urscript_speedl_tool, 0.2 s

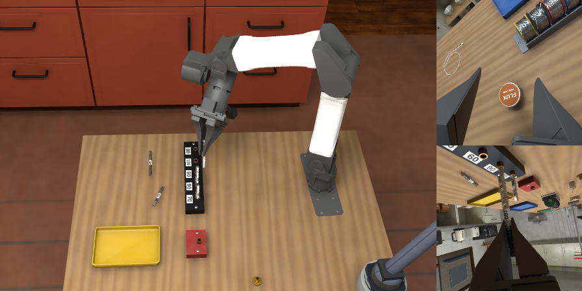R 3 1007 837, -30 60 -74, 93 0 -37, 7. L 151 1019 221, -82 57 1, 42 59 70, 75. Camera 1129, 3 76 65, 100 -4 0

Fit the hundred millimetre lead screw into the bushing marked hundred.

speedl(in_tool([0.066, -0.098, -0.075, 0.03, 0.00, -0.01]), a=5) # right
rq_move(249) # right
speedl(in_tool([0.000, 0.000, 0.000, 0.00, 0.00, 0.00]), a=5) # left
rq_move(0) # left
